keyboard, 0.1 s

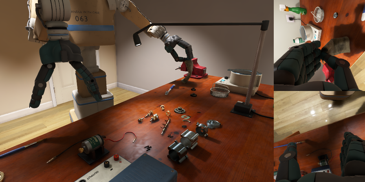R -233 206 541, 0 100 0, 87 0 48, 156, tips 0 -96 181, 43 93 184, 14 93 184, -14 93 184, -43 93 184. L 330 166 1125, 72 60 -35, -54 80 26, 0, tips 0 15 180, 43 -6 184, 14 -6 184, -14 -6 184, -43 -6 184. Camera 1094, 0 33 94, 100 0 0

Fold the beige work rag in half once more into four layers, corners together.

L> f2 s1
